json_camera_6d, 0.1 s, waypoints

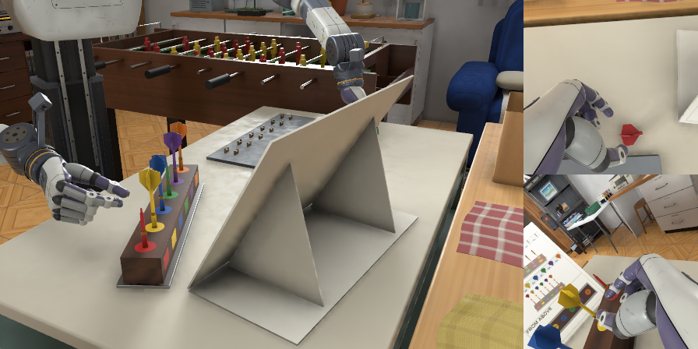R -228 36 785, 96 26 8, -4 40 -92, 7, tips 15 31 124, 15 63 126, 7 43 74, -10 40 66, -22 39 59. L 190 -60 1116, -46 89 2, -89 -46 -4, 27, tips 15 -18 124, 15 -76 125, 6 -44 74, -10 -40 66, -21 -39 60. Base. Camera 448, 0 -92 -40
{"right": {"position": [-0.228, 0.036, 0.785], "rotation": [0.273, -0.879, -0.390, -0.037, 0.396, -0.918], "gripper": 0.007, "thumb": [0.015, 0.031, 0.124], "index": [0.015, 0.063, 0.126], "middle": [0.007, 0.043, 0.074], "ring": [-0.010, 0.040, 0.066], "little": [-0.022, 0.039, 0.059]}, "left": {"position": [0.190, -0.060, 1.116], "rotation": [0.024, 0.035, -0.999, -0.885, -0.464, -0.038], "gripper": 0.027, "thumb": [0.015, -0.018, 0.124], "index": [0.015, -0.076, 0.125], "middle": [0.006, -0.044, 0.074], "ring": [-0.010, -0.040, 0.066], "little": [-0.021, -0.039, 0.060]}, "base": [0.000, 0.000, 0.000]}

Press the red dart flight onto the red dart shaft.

{"right": {"position": [-0.228, 0.035, 0.786], "rotation": [0.267, -0.882, -0.387, -0.031, 0.394, -0.919], "gripper": 0.008, "thumb": [0.015, 0.031, 0.124], "index": [0.016, 0.063, 0.126], "middle": [0.006, 0.043, 0.073], "ring": [-0.010, 0.040, 0.065], "little": [-0.021, 0.039, 0.059]}, "left": {"position": [0.176, -0.030, 1.116], "rotation": [0.009, 0.039, -0.999, -0.886, -0.464, -0.026], "gripper": 0.027, "thumb": [0.015, -0.018, 0.124], "index": [0.015, -0.077, 0.125], "middle": [0.006, -0.044, 0.073], "ring": [-0.010, -0.040, 0.066], "little": [-0.021, -0.039, 0.060]}, "base": [0.000, 0.000, 0.000]}
